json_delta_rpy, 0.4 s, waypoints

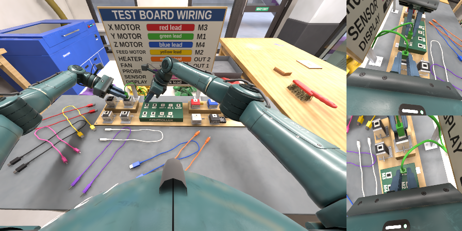R 582 130 85, 0 58 -81, 100 -1 -1, 15. L 596 248 100, -1 -84 -54, -100 2 -2, 15. Base. Head 0 47. Camera 105 -1 470, 68 0 -73, 0 -100 0

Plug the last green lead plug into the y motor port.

{"right": {"position": {"x": 6.1, "y": 2.2, "z": -16.2}, "rotation": {"roll": 0.0, "pitch": 0.2, "yaw": 0.0}, "grip": 0.00}, "left": {"position": {"x": 0.1, "y": -1.3, "z": -19.6}, "rotation": {"roll": 2.0, "pitch": 0.4, "yaw": -0.1}, "grip": 0.00}, "base": {"forward": -0.1, "left": -0.2, "turn_left": 0.0}, "head": {"pan": 0.1, "tilt": 0.0}}
